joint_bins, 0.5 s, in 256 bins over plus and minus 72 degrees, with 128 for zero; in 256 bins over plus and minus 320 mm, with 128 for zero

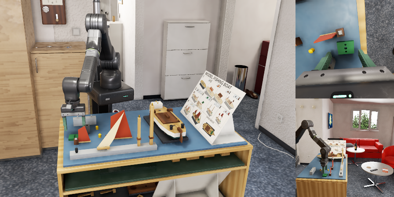R joints 34 57 70 0 53 -13, 516 -384 72, 0 1 -100, -36 -93 -1, 76. Torso joints 480. Base. Camera 1787 -701 713, -81 47 -35, 49 87 3

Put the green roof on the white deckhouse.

129 131 127 128 126 127 177 128 128 128 128
